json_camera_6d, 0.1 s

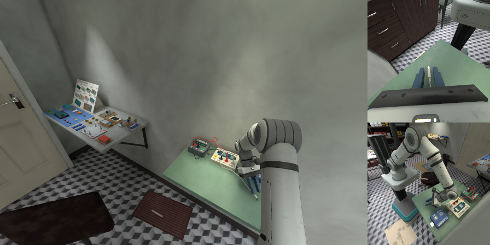R 359 339 697, 20 96 -21, -96 14 -26, 22. Base. Camera 696, 1 -85 -53
{"arm": {"position": [0.359, 0.339, 0.697], "rotation": [0.215, -0.252, -0.944, -0.957, 0.140, -0.255], "gripper": 0.022}, "base": [0.000, 0.000, 0.000]}

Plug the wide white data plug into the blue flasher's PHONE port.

{"arm": {"position": [0.359, 0.341, 0.699], "rotation": [0.218, -0.250, -0.944, -0.956, 0.139, -0.257], "gripper": 0.022}, "base": [0.000, 0.000, 0.000]}
